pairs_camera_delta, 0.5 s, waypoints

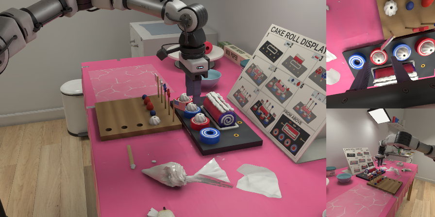R 87 -38 937, 5 88 47, -26 -44 86, 46. Base. Camera 1280, -1 -89 -46

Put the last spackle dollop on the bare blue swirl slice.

position x=-99 y=-11 z=+17 rotation rx=+0.6 ry=+1.3 rz=-2.5 grip=+3 | base forward=+0 left=+0 turn_left=+0.0
